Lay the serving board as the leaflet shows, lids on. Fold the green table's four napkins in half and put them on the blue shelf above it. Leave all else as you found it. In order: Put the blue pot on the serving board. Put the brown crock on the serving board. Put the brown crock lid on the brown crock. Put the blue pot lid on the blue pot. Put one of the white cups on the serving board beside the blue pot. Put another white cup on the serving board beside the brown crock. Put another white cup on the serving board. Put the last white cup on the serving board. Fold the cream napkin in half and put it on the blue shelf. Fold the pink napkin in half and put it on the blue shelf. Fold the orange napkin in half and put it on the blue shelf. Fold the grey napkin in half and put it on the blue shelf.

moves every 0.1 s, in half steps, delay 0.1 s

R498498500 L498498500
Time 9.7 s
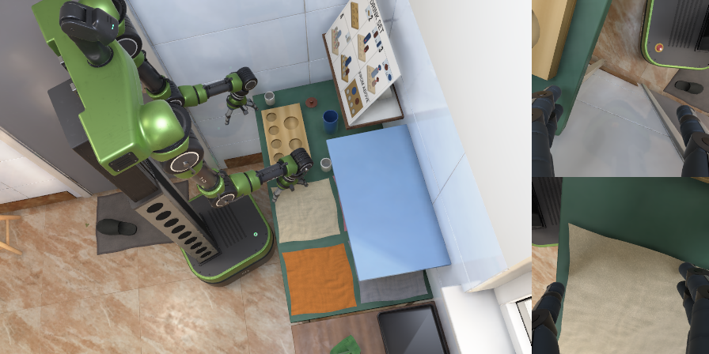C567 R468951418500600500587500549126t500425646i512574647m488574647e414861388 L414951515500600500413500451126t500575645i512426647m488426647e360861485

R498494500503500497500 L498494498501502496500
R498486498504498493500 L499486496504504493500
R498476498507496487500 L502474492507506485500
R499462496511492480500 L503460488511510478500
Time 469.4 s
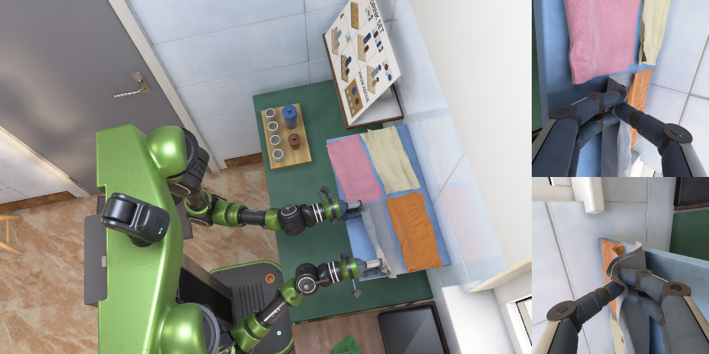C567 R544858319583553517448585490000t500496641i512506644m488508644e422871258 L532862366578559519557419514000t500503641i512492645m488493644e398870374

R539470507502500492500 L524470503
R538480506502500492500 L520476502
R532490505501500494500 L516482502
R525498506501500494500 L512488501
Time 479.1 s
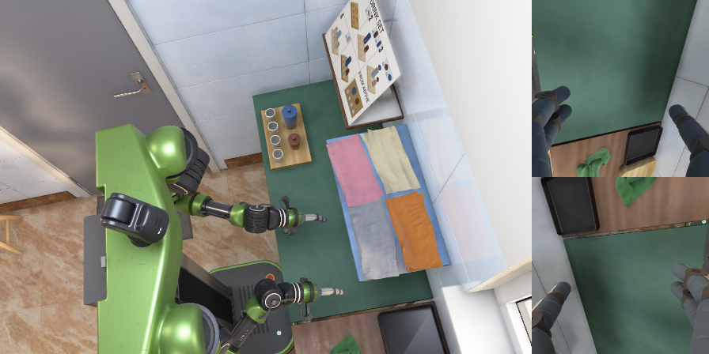C567 R497895302539592505409539489117t500432646i512567647m488567647e402863234 L486895364539592507591461516115t500567645i512435647m488435647e368860386

R482532488498500508500t500494500i500506500m500506500 L479534502t500507500i500493500m500493500
R486526491499500506500 L484524500498502508500
R491516494 L490516500
Li500499500m500499500
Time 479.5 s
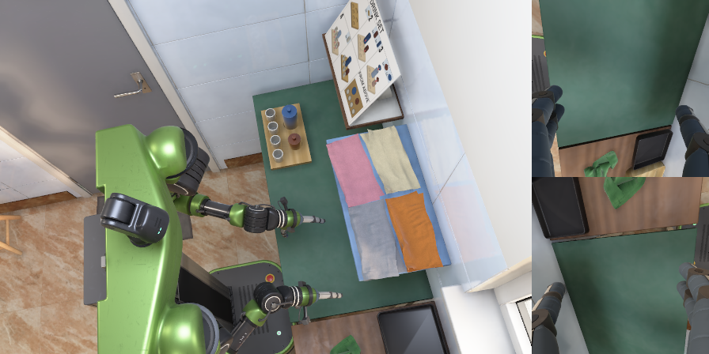C567 R494900300535594504407535489126t500425646i512574646m488574647e400862232 L483900364534594506593465515126t500575645i512426647m488427647e366859386

hold
hold
hold
hold
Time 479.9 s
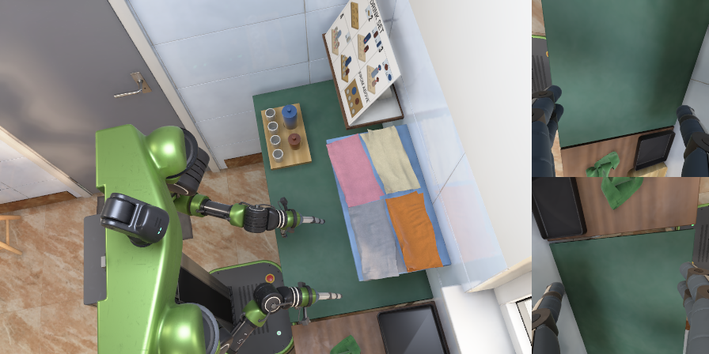C567 R493901300535594504407535489126t500425646i512574647m488574647e400862232 L482901364533594506593466515126t500575646i512426647m488426647e366859386

hold
hold
hold
hold
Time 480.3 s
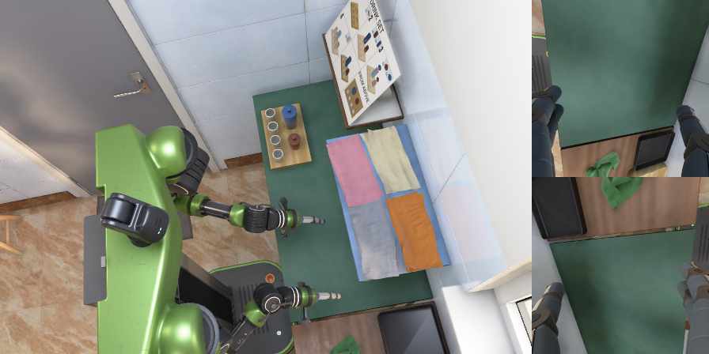C567 R493901300535594504407535489126t500425646i512574647m488574647e400862232 L483901364533594506593466515126t500575646i512426647m488426647e366859386

hold
hold
hold
hold
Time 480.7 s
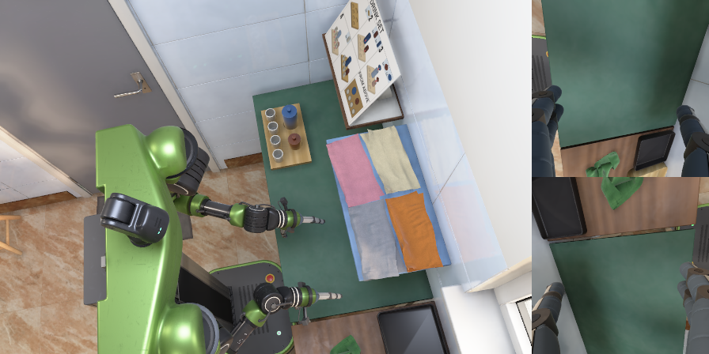C567 R493901300535594504407535489126t500425646i512574647m488574647e400862232 L483901364533594506593466515126t500575646i512426647m488426647e366859386

done
